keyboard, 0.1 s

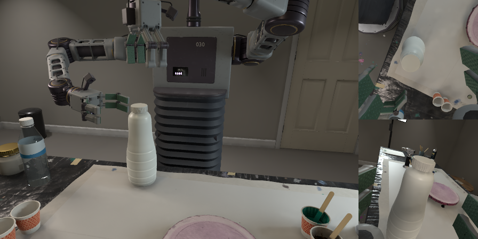R -192 196 650, 88 14 -45, -46 1 -89, 112. L -87 58 595, -1 100 0, 54 0 -84, 112. Camera 415, 0 33 95, 100 -1 0

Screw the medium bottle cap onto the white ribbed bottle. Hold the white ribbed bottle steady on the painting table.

-
